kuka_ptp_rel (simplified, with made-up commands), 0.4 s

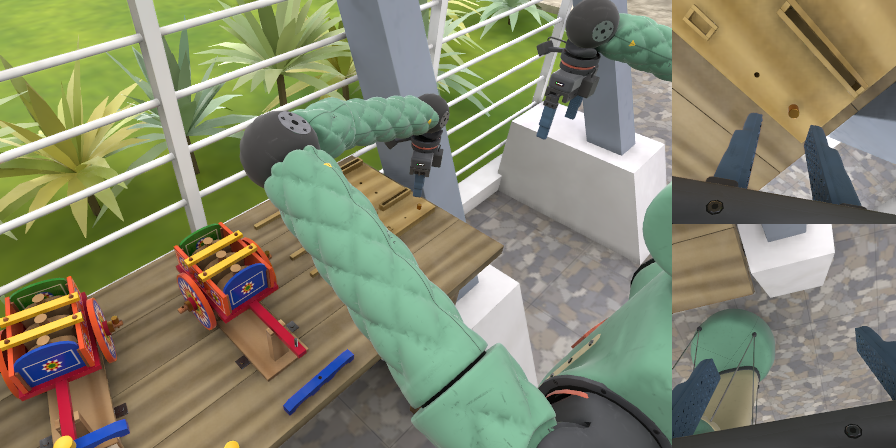R joints 128 86 -96 134 -65 110 -128, 450 -440 301, 0 0 -100, 0 -100 0, 110. L joints 108 -2 -109 89 -71 72 116, 674 -288 80, 0 1 -100, 52 -85 -1, 36. Torso joints 554. Base. Camera 103 526 833, 54 -50 -67, -68 -73 0

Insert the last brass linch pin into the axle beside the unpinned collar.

R: PTP_REL {A1 0.02, A2 -0.07, A3 0.02, A4 0.04, A5 0.05, A6 0.00, A7 0.11}
L: PTP_REL {A1 -0.90, A2 -1.13, A3 -0.25, A4 -0.87, A5 -0.72, A6 -0.60, A7 -0.73}
